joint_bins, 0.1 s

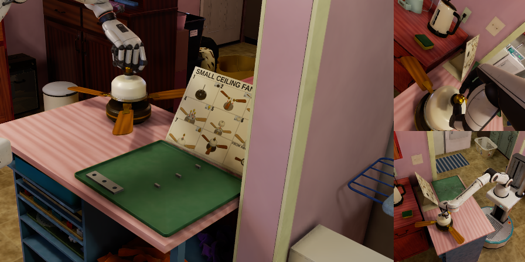R joints 3 45 63 -67 97 77, 736 -166 187, -1 0 -100, -19 -98 0, 17, tips 24 39 155, 24 93 157, 9 61 98, -14 59 85, -31 57 77. Torso joints 564. Base. Camera -763 -1047 765, 84 33 -42, 39 -92 6

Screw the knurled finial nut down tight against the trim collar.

129 115 150 133 95 122 31 128 128 128 128 128 128 128 128 129 128 129 128 128 128 129 128 128 128 128
